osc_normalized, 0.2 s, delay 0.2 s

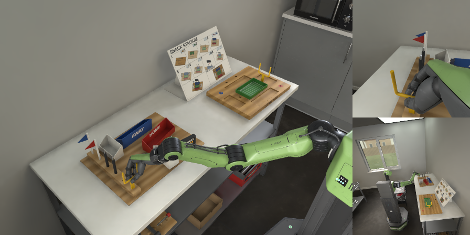R 713 -534 951, 57 10 -82, 17 -99 0, 3, tips 15 38 124, 21 56 125, 4 56 125, -13 50 122. Base. Camera 1023 179 1917, -45 -61 -65, -80 60 0

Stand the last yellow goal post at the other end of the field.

[-0.022, -0.005, 0.083, 0.000, 0.000, 0.000, 1.00, 0.000, 0.000, 0.000, 0.000, 0.000, 0.000, 0.000, 0.000, 0.000, 0.000, 0.000, 0.000, 0.000, 0.000, 0.000]
